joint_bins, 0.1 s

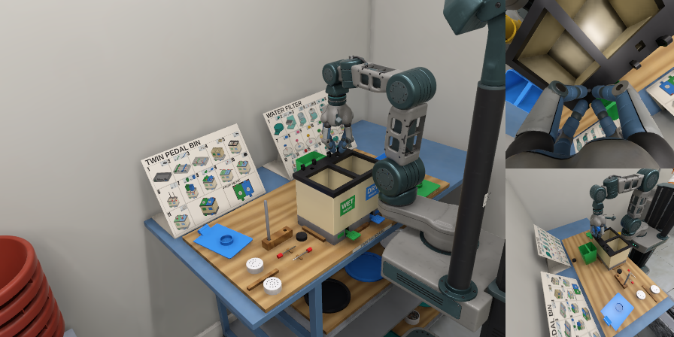R joints -9 15 -12 112 1 80 -7, 492 -4 255, 1 0 -100, 100 0 1, 18, tips 0 -19 158, 19 0 157, 0 18 157, -18 0 156. Torso joints 574. Base. Camera -431 1003 926, 72 -50 -48, -61 -79 -10

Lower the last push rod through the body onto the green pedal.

122 126 128 123 130 133 134 26 128 128 128 128 128 128 128 128 128 128 128 128 128 128 128 128
